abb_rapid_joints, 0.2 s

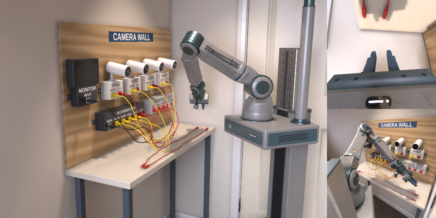R joints 15 55 -59 131 5 -6 66, 135 -476 145, -40 -63 -67, 84 -54 1, 25. Torso joints 538. Base. Camera 1076 1418 542, -34 -92 -19, -94 35 0
MoveAbsJ [14.9,54.8,-59.0,130.7,5.4,-6.4,66.5], vmax, fine, tool0;
g_MoveTo 24.8;
Set_torso [538.2];
Set_base [0.0,0.0,0.0];

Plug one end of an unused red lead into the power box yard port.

MoveAbsJ [18.5,62.1,-53.3,127.1,8.7,-9.6,68.8], vmax, fine, tool0;
Set_base [-0.1,0.0,0.0];
